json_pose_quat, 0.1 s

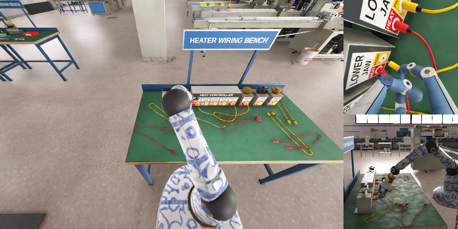R 675 42 46, 50 -7 -87, -86 10 -50, 14, tips 0 29 101, 7 2 142, -8 4 143. Base. Head 0 49. Camera 18 151 711, 66 0 -75, 0 -100 0
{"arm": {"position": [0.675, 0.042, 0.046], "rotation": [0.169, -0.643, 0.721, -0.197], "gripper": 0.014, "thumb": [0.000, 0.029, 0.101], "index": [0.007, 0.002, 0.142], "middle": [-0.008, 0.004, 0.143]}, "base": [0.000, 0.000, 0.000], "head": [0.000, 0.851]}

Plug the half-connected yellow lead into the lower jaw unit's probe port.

{"arm": {"position": [0.676, 0.042, 0.046], "rotation": [0.169, -0.641, 0.722, -0.198], "gripper": 0.000, "thumb": [0.000, 0.028, 0.102], "index": [-0.004, 0.001, 0.137], "middle": [0.003, 0.002, 0.138]}}
